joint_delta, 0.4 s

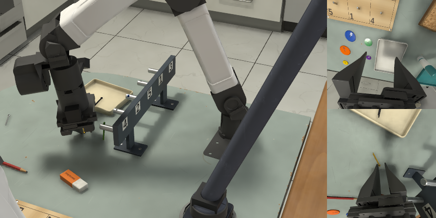R joints 33 23 102 62 89 -89, 354 -158 13, -12 -6 -99, -84 -52 13, 17. L joints -2 26 76 80 85 0, 397 294 109, -3 -9 -100, -3 100 -9, 75. Camera -222 607 727, 37 -73 -58, -90 -44 -1

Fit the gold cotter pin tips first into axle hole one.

R501499493516510439501
